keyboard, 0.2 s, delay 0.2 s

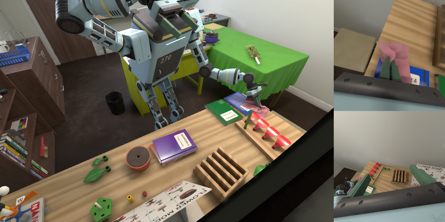R 60 168 570, 69 50 -53, -58 -6 -81, 110. L 629 760 828, 36 75 -56, -83 -1 -56, 3. Base. Camera 796, -3 69 72, 100 4 0

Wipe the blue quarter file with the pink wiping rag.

L> a37 s14 i1 e2 x3
